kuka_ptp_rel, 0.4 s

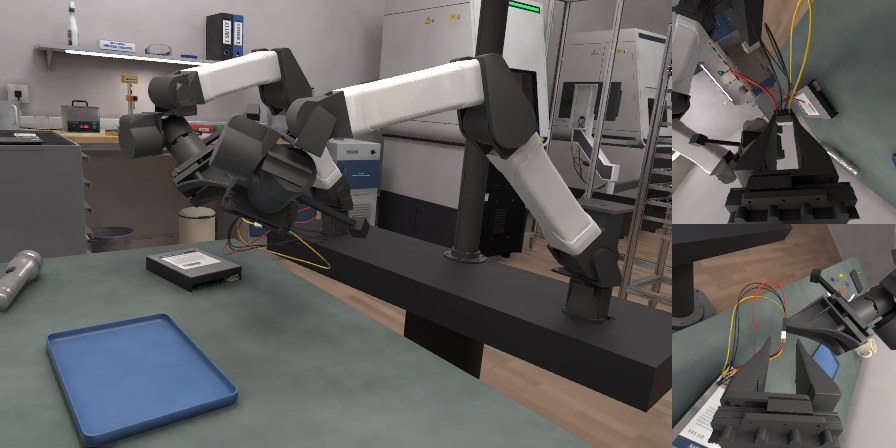R joints 5 35 71 79 35 40, 420 -112 169, -13 81 -58, 66 50 55, 34. L joints 26 44 62 51 29 0, 420 -45 130, -22 -87 -44, 51 28 -81, 22. Camera 884 602 312, -66 -72 -23, -74 66 6

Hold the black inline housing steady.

R: PTP_REL {A1 -0.01, A2 0.01, A3 -0.01, A4 0.01, A5 -0.07, A6 -0.03}
L: PTP_REL {A1 0.00, A2 0.48, A3 -0.90, A4 0.82, A5 -0.81, A6 0.10}
L: GRIP(12.4)
